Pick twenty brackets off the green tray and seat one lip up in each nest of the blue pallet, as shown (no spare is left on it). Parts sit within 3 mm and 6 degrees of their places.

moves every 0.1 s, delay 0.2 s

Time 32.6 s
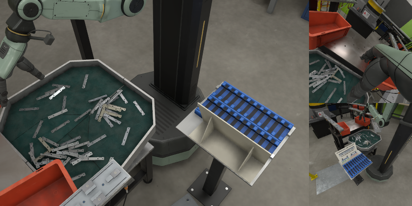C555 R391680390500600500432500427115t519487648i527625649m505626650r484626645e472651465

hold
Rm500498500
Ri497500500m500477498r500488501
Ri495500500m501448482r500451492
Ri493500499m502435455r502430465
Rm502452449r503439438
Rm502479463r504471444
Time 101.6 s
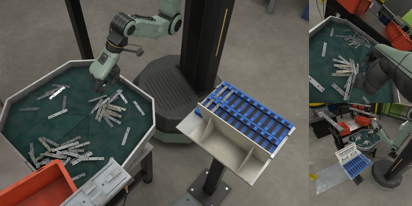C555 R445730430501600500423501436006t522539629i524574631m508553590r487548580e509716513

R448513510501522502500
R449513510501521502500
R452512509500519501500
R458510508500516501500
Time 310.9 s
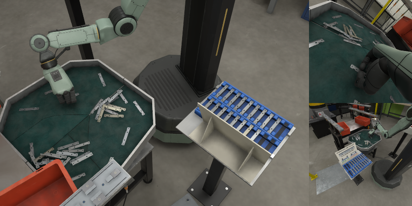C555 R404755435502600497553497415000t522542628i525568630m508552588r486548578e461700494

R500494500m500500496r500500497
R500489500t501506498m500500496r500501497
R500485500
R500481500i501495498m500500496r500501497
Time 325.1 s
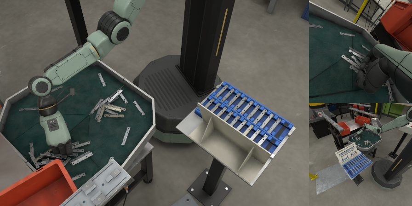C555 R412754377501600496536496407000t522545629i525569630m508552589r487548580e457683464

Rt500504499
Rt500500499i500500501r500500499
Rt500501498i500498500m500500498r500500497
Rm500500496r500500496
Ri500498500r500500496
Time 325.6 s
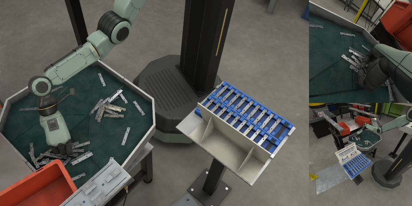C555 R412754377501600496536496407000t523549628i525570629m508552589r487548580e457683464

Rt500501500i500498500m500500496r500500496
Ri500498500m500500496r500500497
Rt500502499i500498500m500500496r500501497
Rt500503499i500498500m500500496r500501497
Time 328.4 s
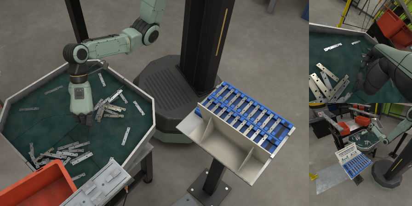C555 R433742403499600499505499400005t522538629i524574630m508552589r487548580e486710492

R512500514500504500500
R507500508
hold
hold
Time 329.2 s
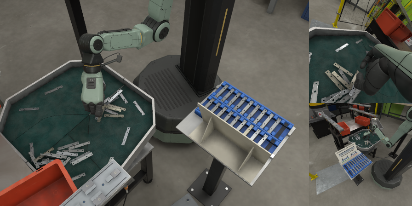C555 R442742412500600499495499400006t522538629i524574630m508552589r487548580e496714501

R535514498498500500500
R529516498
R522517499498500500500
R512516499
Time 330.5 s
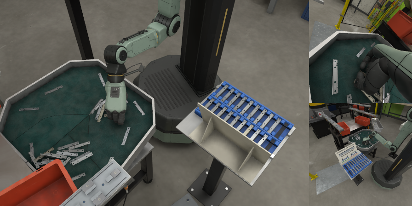C555 R461754411499600496495496400001t522541628i524572631m508552589r487548580e508716512

Rt500503500i501495500
Rt500503500i500495500
Rt500499500i500498500
Rt501501498i500499499m500501499r500500499
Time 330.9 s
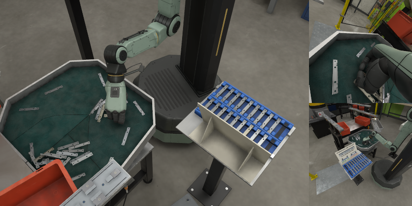C555 R461754411499600496495496400000t522544629i525566630m508552589r487548580e508716512

Rt501502498i501499499m500500497r500500497
Rt501505498i501497499m500500496r500500496
R500497500t500504499i500497499m500500496
R500493500m500500496r500500496
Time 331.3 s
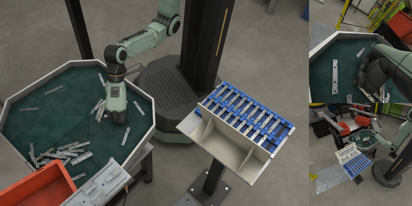C555 R461754411499600496495496400000t523545628i526564630m508552587r487548578e508716512

R500489500t500503499m500500496
R500486500t500504498i500498499r500501497
R500485500i501497499m500500497r500501497
R500486500t501505498i501496499m500500497r500501497
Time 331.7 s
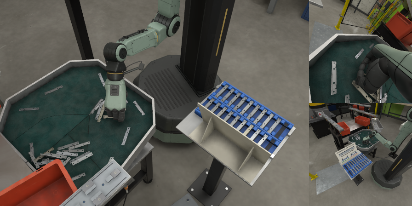C555 R461750411499600496495496400000t522547628i525563629m508552582r487549573e507716511

R500491500m500500497r500501497
Ri500496498m500501497
Rt500506497i500495498r500501498
Rm500501498r500501498
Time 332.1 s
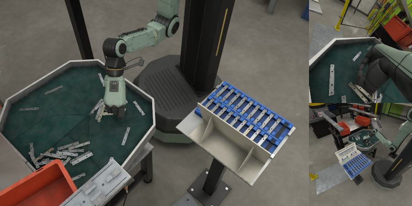C555 R461746411499600496495496400000t523547629i526562630m508552579r487550570e506716510

R501500500500498500500
R507502500500489500500
R513504500500480500500
R514504500500476500500
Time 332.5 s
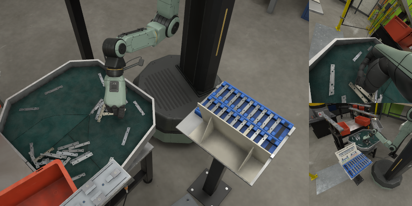C555 R462746411500600496499496400000t522546629i525562630m508554576r487551568e506716510

R513504500500474499500
R513504499501474499500
R513504499501475500500
R514504500500475500500
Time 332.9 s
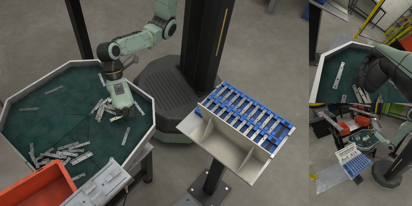C555 R469748411501600497540497409000t522546629i525562630m508554576r487551568e502715504

R515505500500476499500
R509508500500486499500
R503512500
R500511500
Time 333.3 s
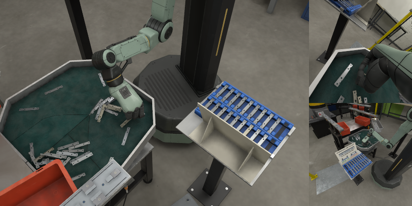C555 R474750411502600497566497425000t522546629i525562630m508554576r487551568e499714500

R499506500500500500500t501505497i501497498r500501500
R500503500t500502499i500499499r500501500
Rt500499500i500501500r500499500
Rr500499500
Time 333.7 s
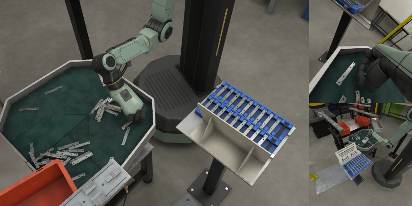C555 R474754411502600497567496426000t522546629i525562630m508554576r486551568e499714500

Rt500499500i500501501
Rt500497500i499505501m500500502r500499503
Rt500494500i499508501m500500507r500499506
Rt500491500i498511500r500500508
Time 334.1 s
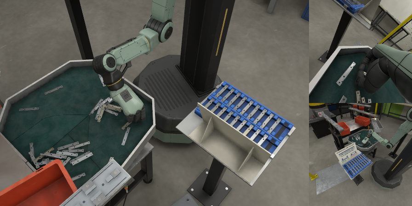C555 R474754411502600497567496426000t522545629i525563630m508554576r487551568e499714500

Rt500494500m500501506r500499507
Rt500497500i499505500m500500503r500499506
Rm499500503
Rt500501500m499500503
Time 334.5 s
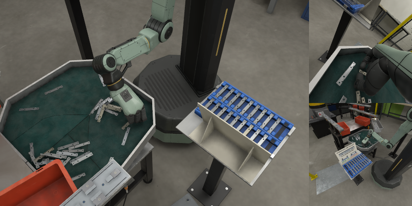C555 R474754411502600497567496426008t522537629i524574631m508554584r487549576e499714500

R500499500m500499504r500500501
R500492500
R497484498
R485479488t500502499i500497499r500500499
R473477477t500501500i500499500m500500501r500500501
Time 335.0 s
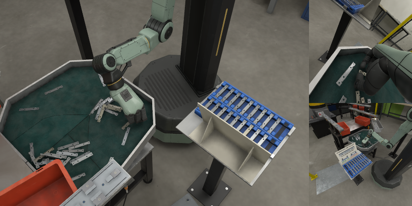C555 R474752411502600497567496426007t522538629i524575631m508552589r487549579e498714499

R468480472502500501500t500501499i500498499r500499500
R471486473503500502500t500500501i500501500r500500501
R483492484502500502500t500499500
R495497495t500499500
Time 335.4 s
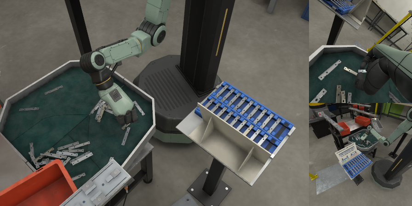C555 R463743401501600499567498426005t522539628i524574630m508552590r487548580e487708485

hold
hold
R507507505499498500500t500501500
R515513510499496499500
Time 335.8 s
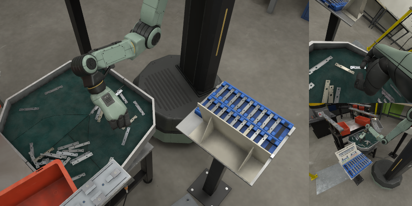C555 R460741399500600500567500426006t522538629i524575630m508552590r487549580e486707483

R518516512499495499500
R517517511499495499500
R513518508499496499500
R508518505499496499500
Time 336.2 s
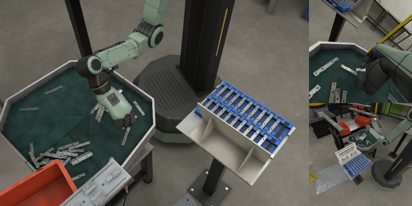C555 R465746402501600499571499430005t522539629i524575630m508552590r487549580e489709487

R504515503
R501510501
R500505500
hold
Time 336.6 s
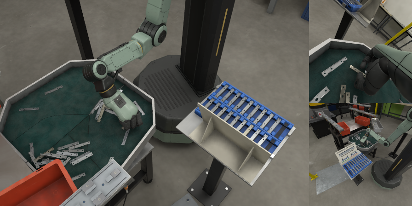C555 R469754405502600498575497434005t522539629i524575630m508552590r487549580e492711490

Ri500499500
Rt500504500i500496500
hold
Ri500496500
Rt500503501i500496501
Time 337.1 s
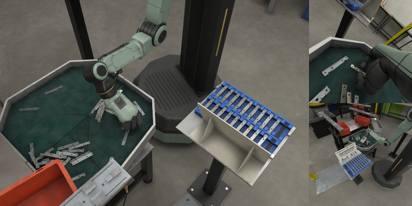C555 R469755405502600498575497434004t522539628i524573630m508552590r487549580e492711491

Ri500496501
Rt500503500i500496500
R500502501t500500499i500499499r500500499
Rt501502498i501497498m500500497r500500497
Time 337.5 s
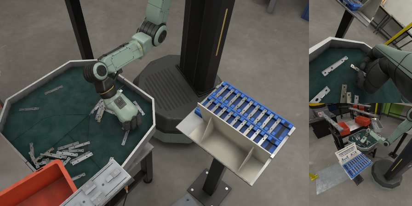C555 R469755404502600498575497434000t522543629i524569631m508552590r487549580e492711491

Rt501505497i501495497m500499496r500500496
hold
R500498501i501494498m500500496r500500497
R500494501m500500496r500500497
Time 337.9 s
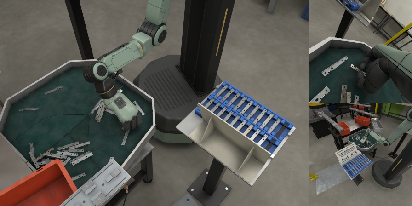C555 R469755404502600498575497434000t522543628i525569630m508552587r487549577e492711491

R500489500t501506497m500500496r500500497
R500486500m500500496r500500497
R500481500m500500496r500501497
R500479500
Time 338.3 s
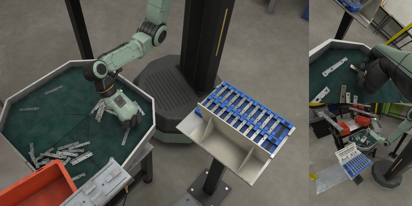C555 R469752405502600498575497434000t522543629i525568631m508552583r487549574e492711490

R500486499m500501497r500501497
hold
Rm500501498r500501497
hold
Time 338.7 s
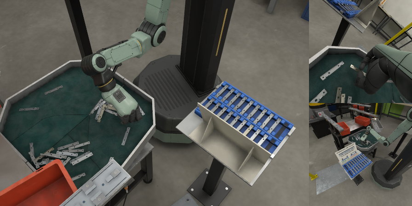C555 R469745405502600498575497434000t522543629i525569631m508552578r487550570e491710489

R501498501
R511493503
R523487504
R532482506
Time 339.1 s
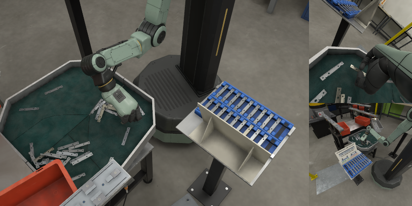C555 R470744405502600498575497433000t522543629i525569631m508553576r487551568e492711490

R538479508500500499500
R543477508
R545478509
R546481510501500499500
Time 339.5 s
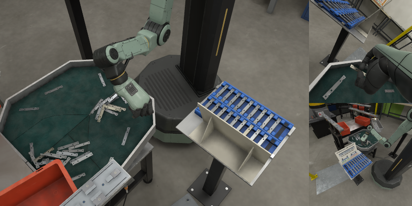C555 R483737407502600497575497433000t522543629i525569631m508553576r487551568e497712493

R547483509
R548486509
R549488510
R549491509
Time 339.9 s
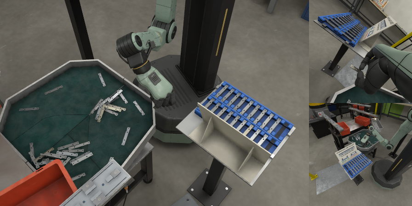C555 R503728412502600498574497433000t522543629i525569631m508553576r487551568e504714498

R550494507
R550496502500501498500
R550498497
R550498491
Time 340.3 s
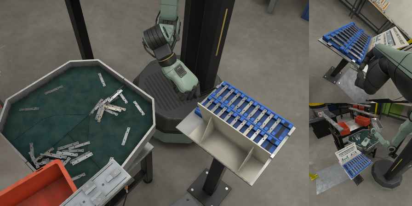C555 R528723416502600498574497433000t522543629i525569631m508553576r487551568e510715504

R550498487500500499500
R549499483
R547499480
R546499478
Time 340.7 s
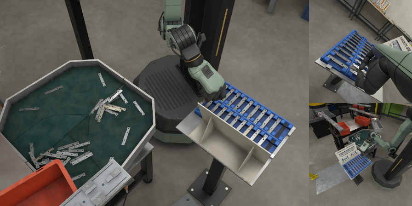C555 R548722413503600499574498432000t522543629i525569631m508553576r487551568e513715501

R546499477
R545500475500501499500
R544500474
R545500474
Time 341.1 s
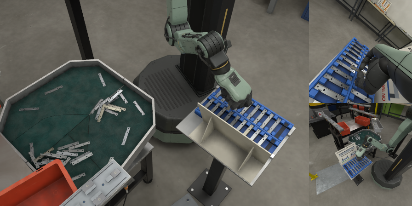C555 R569722405503600499574498433000t522543629i525569631m508553576r487551568e520712490

R545500474
R542500475
R539501477499501499500
R534506480
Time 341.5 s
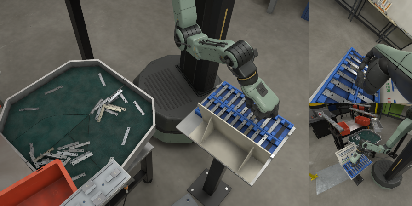C555 R590722394503600500573498432000t522543629i525569631m508553576r487551568e530707478

R527510483
R519513487
R513514491
R507509495
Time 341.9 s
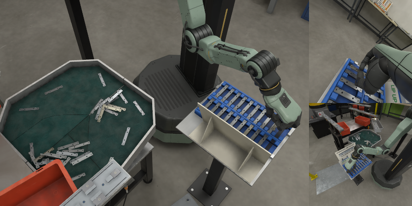C555 R605725385503600500573498431000t522543629i525569631m508553576r487551568e538701471

R501503497499500499500
hold
hold
R500504500500501500500
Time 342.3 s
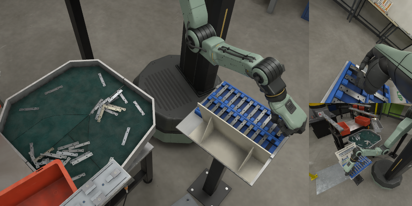C555 R609729383504600500573497431000t522543629i525569631m508553576r487551568e539700470

R500508500500502500500
R500508500
R500506499
R500504500
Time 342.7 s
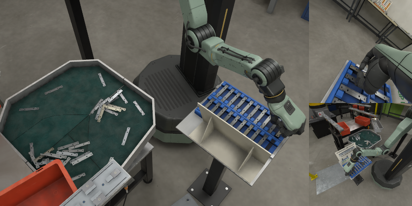C555 R609731383504600500571497430000t522543629i525569631m508553576r487551568e539701471

R499502500t501504498i501495497m500501499r500501500
R499502500t500501500i500498499m500501500
R500502500t500499500i500501500m500499500r500499500
Rm500499501r500499500
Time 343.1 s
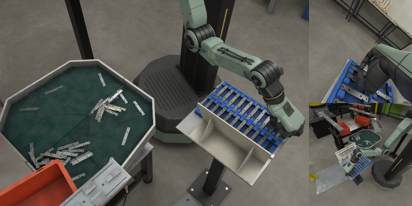C555 R609732383504600499571497430000t522543629i525569631m508553576r487551567e539701471

Rt500498500i500501500
Ri500502500
Rt500495501i500503500
Rt500495501
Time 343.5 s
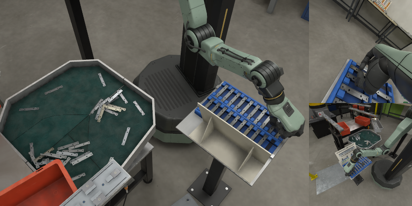C555 R609732383504600499571497430000t522543628i525570631m508553577r487550568e539701471

Rt500495501
Rt500495502
hold
hold
Rt500496502
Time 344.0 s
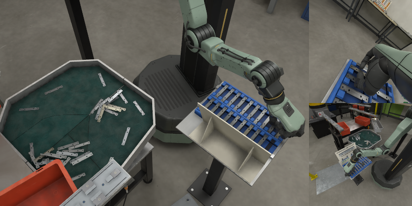C555 R609732383504600499571497430004t522539628i525572631m508553577r487550568e539701471

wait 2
R499497501t500496502
R498491502t500495502i500501500
R492483504500500502500t500498501r500500501
R483479508501501504500t500503499i499502499m500499506r500499506
